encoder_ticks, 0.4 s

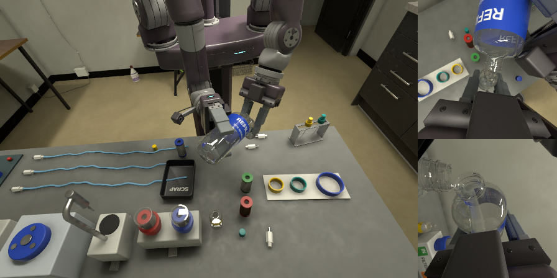R joints -20 18 76 82 15 -88 -95, 527 -78 271, 100 9 3, -4 6 100, 63. L joints -17 29 13 119 -67 -16 36, 443 11 214, 31 -37 -88, -77 -64 0, 33. Torso joints 802. Base. Camera 793 -141 596, -66 7 -75, 19 98 -7
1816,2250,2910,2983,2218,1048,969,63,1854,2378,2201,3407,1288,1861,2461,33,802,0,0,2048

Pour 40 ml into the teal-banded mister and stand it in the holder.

1816,2249,2910,2984,2219,1047,969,53,1854,2378,2201,3408,1289,1861,2460,0,802,0,0,2048
